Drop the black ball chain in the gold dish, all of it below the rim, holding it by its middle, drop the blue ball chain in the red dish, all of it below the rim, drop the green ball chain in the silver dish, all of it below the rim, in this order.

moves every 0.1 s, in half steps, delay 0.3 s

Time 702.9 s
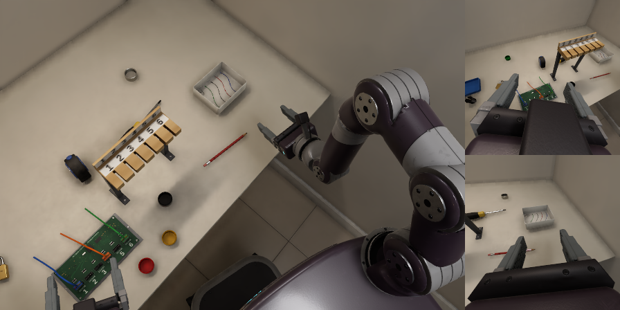C567 R549714370456550574577478560065e577616327 L454679262463550578592512536094e491582218

R441524576479520502496 L480498443500478500500
R441526576479522502500 L484498453500482500500
R444530572477526501500 L489500464500486500500
R451536567477526501500 L493500475500490500500
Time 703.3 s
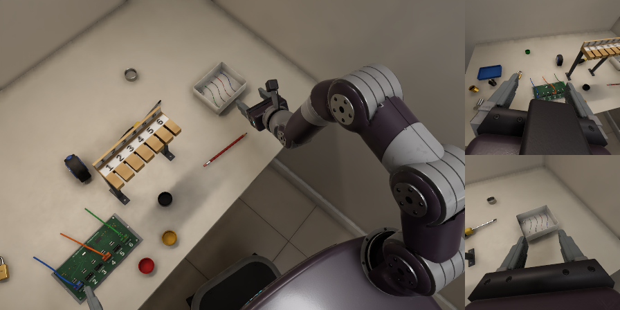C567 R535719387466561572585488551058e567617328 L447679248448550569583512554094e492582212

R453540557478524501500 L497498484498494501500
R463538545483518501500
R472534532490512502497 L503498497500498500500
R486524517495506504497
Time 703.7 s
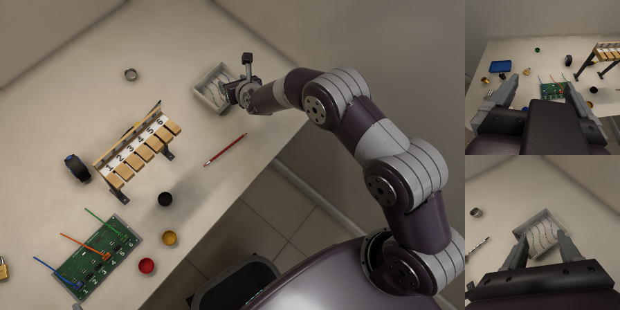C567 R524727403478572566594496535058e559627332 L444679241442550564578512562094e492582208

R495516504
L502498499
R500502500
hold
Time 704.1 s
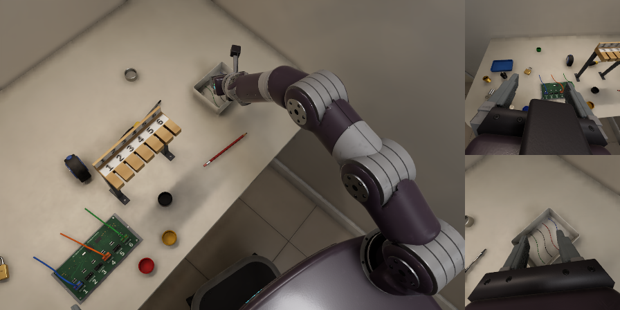C567 R518734409482577561596500528055e555637336 L444679240441551563577512563094e493582208

hold
hold
hold
hold
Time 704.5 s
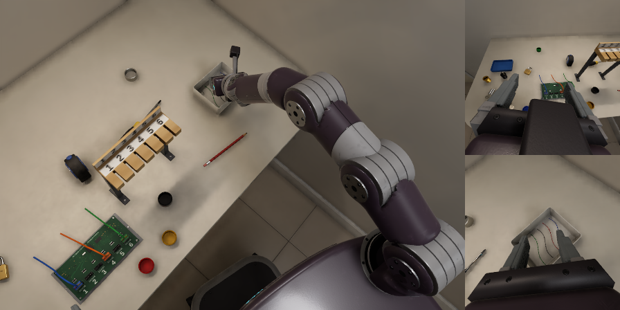C567 R518735409482577562596500528055e555638336 L444679240441551563577512563094e493582208

hold
R504496498 L504496498
R506496498 L506496498
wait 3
R501498497500502500479
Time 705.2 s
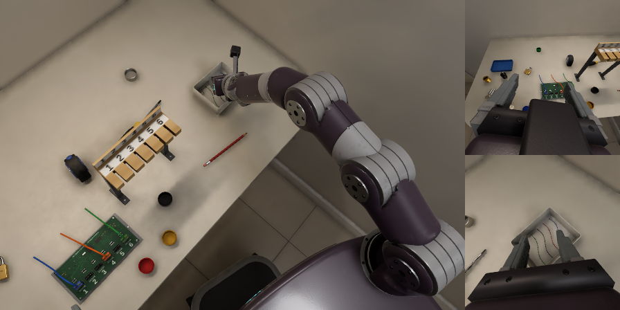C567 R518735409482577562596500528055e555638336 L444678240441551563577512563094e493582208

hold
R502498499
hold
hold
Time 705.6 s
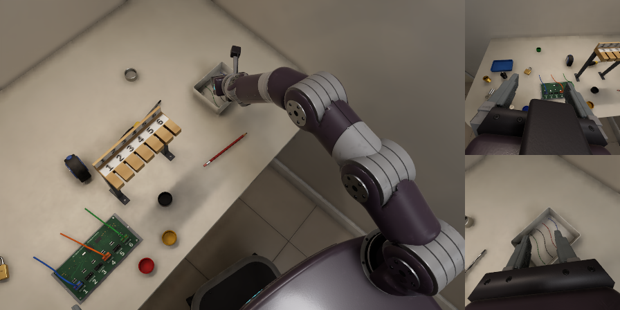C567 R518735409482577562596500527035e555638336 L444678240441551563577512563094e493582208

R502498499500500500478
hold
hold
hold
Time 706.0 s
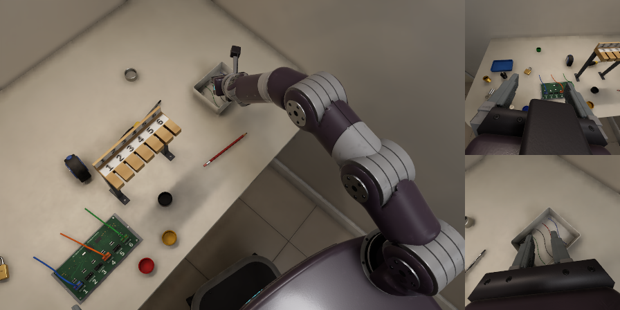C567 R518735409483577562596500527021e555638336 L444678240441551563577512563094e493582208

R502500499
R501516506
R497534512
R497548512
R498554510
R499546507
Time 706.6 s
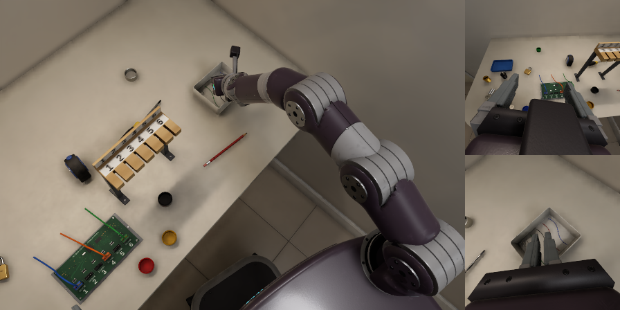C567 R518736410483577562596500527012e555640337 L445678240441551563577512563094e493582208

R499534503 L501498497
R501518502
hold
R502498499
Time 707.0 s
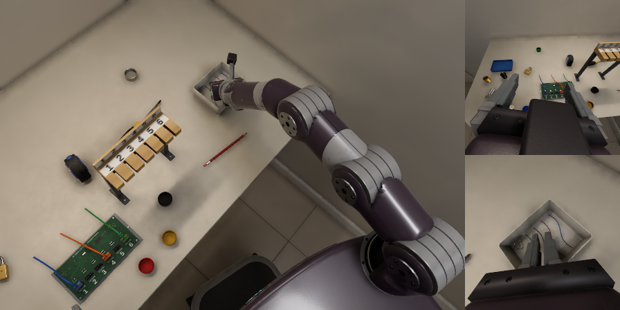C567 R517747412483577561596500527012e555652337 L444678240441551563577512563094e493582208

hold
hold
hold
R502502499
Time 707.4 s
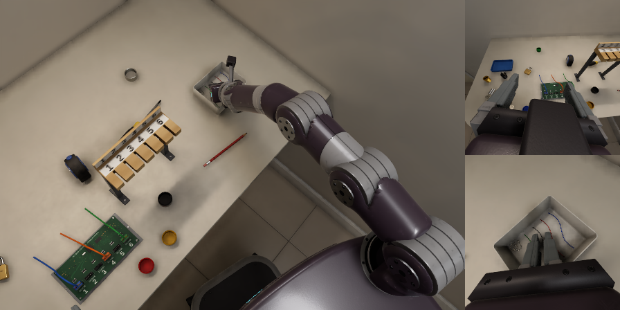C567 R517750412483577562596500527012e555655337 L444678240441551563577512563094e493582208

R502506499
R502506499
R502506499
R502508499
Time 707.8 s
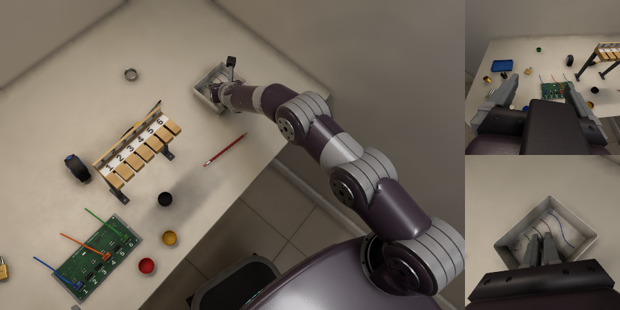C567 R517750412483577562596500527012e555656337 L444678240441551563577512563094e493582208

R502498499
R503498497
hold
hold
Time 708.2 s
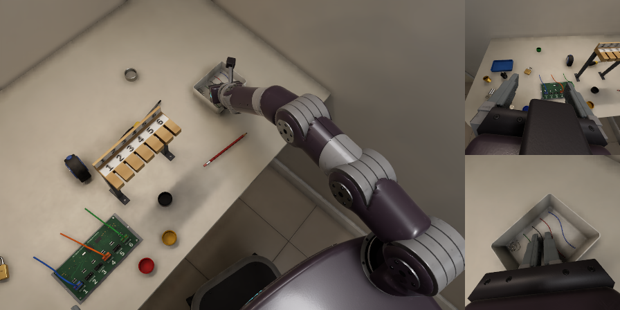C567 R517751412483577562596500527012e555658337 L444678240441551563577512563094e493582208

hold
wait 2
R504498498500498500494
R503498501
hold
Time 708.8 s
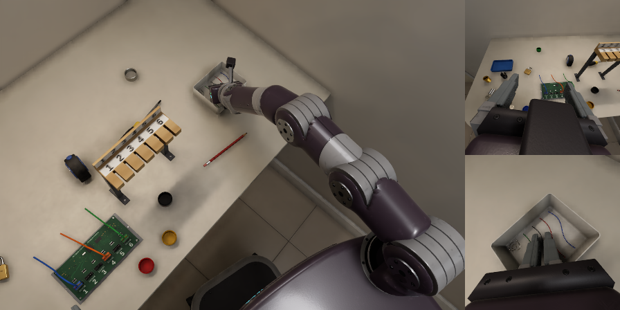C567 R517751412483577562596500527012e555657337 L444678240441551563577512563094e493582208

hold
hold
hold
R502482499
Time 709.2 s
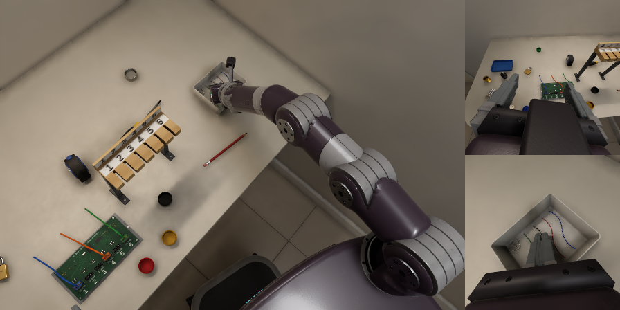C567 R517751413482577561596500528002e555657337 L444678240441551563577512563094e493582208

R502464499
R502454499
R503452497
R503450497
R504448498500498500500
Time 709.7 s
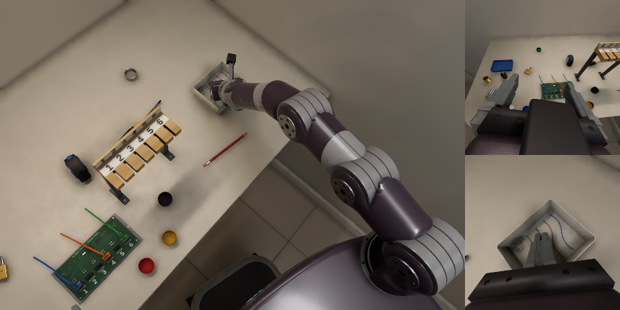C567 R517747413482577562596500528002e555654337 L444678240441551563577513563094e493582208

R503438497500490500500
R500430491500484500500
R496436467500482500500
R495452437500480500500
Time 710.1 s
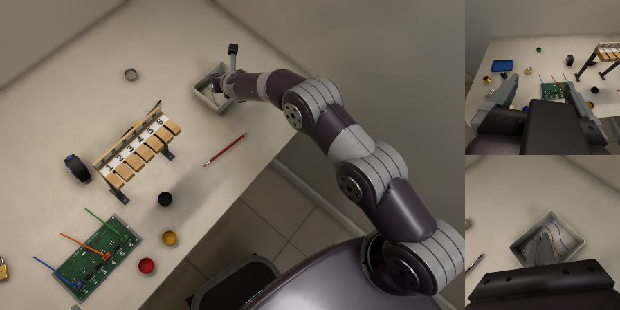C567 R517736413481577561595500530002e555643338 L444678240441551563577512563094e493582208

R492474412498480501500
R492492401498482501500
R490500397497482499500e507480445
R489502398497482499500e505482446 Le498500501
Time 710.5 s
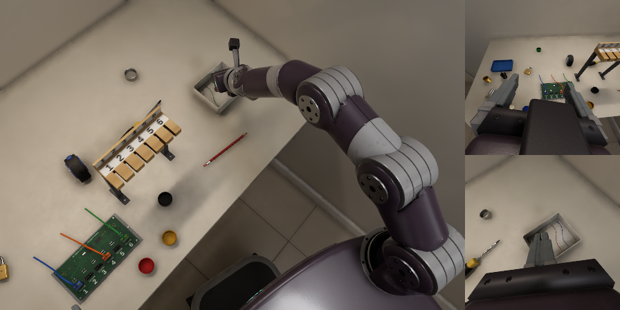C567 R515723404472576559590500543002e558629333 L444678240441551563577513563094e493582208

R487502399498482501500e512492438 Le496500502
R486500397498482501500
R486500397500480500500
R484502398500480500500
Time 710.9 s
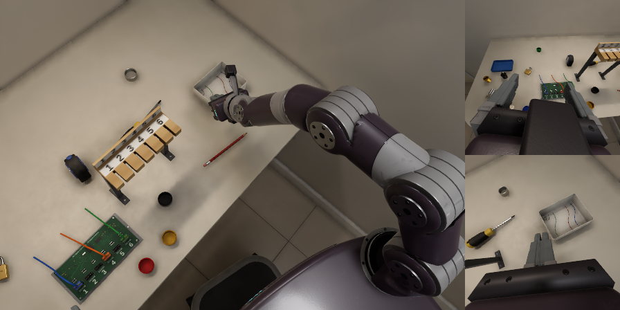C567 R512723382465576554584500555002e560624320 L444678240441551563577513563094e493582208

R481502399497482499500
R477500401497482499500
R474500400498480501500
R472500401498480501500
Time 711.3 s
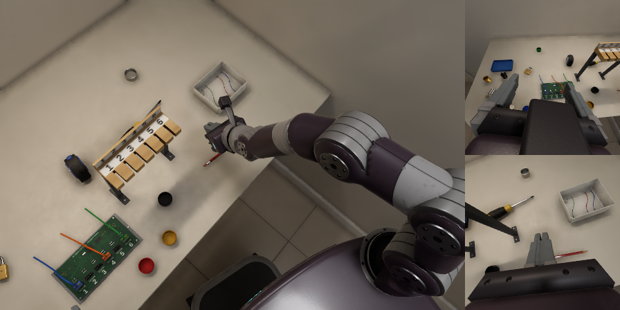C567 R509723359458576549575500566002e561621308 L444678240441551563577512563094e493582208

R469502402500482500500
R464500402500482500500
R464500402498480501500
R465500404498480501500
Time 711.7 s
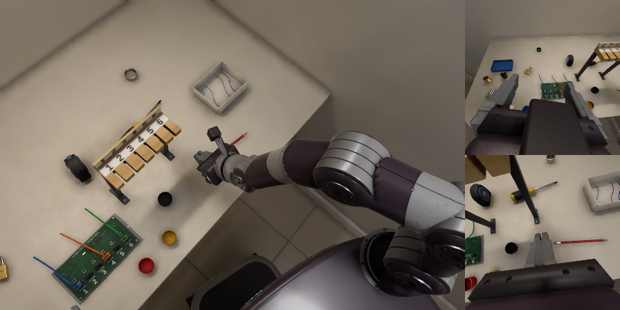C567 R503723338452576543566500575002e559618298 L444678240441551563577512563094e493582208

R463500405498480501500
R463500405498482501500
R465502408498482501500
R469508413498482501500
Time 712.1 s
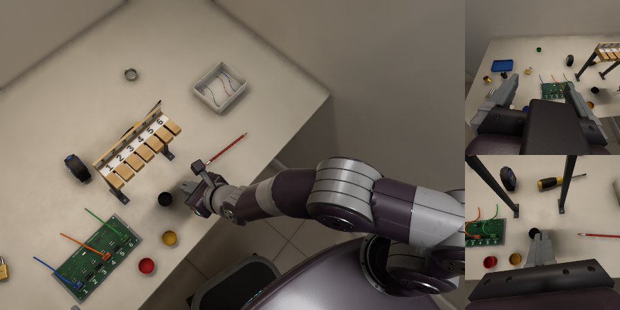C567 R495724317446576536555499584002e555617288 L444678240441551563577512563094e493582208

R476520434498482501500
R484530457500484500500
R492534477500488500500
R500530489498492501500
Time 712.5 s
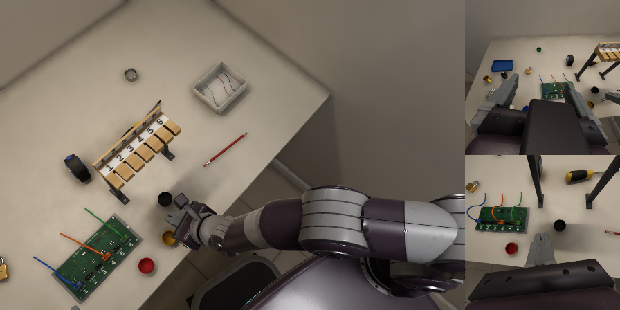C567 R487725298442576528544500590002e551618279 L444678240441551563577512563094e493582208

R501518497
hold
R502500499500498500500
R502498499
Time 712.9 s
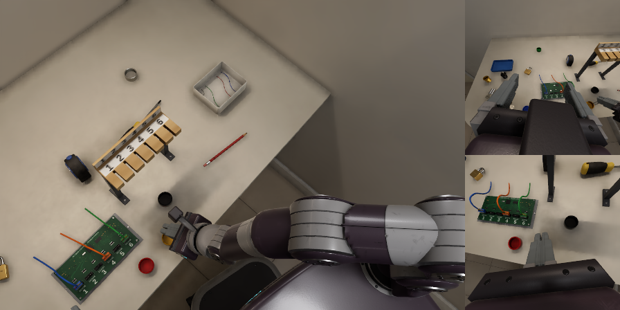C567 R485732293440577524537500593002e549624277 L444678240441551563577512563094e493582208

hold
hold
hold
hold
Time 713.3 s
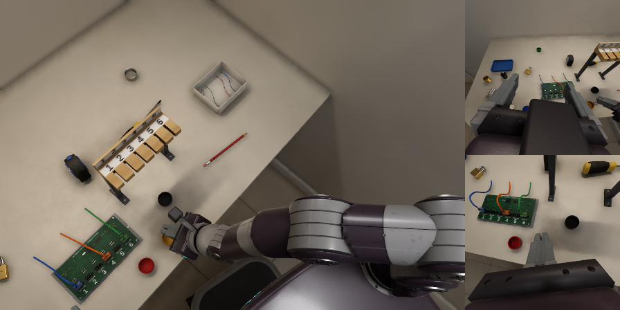C567 R485732293440577523536500593002e549625277 L444678240441551563577512563094e493582208

R501500502
hold
R503498501
hold
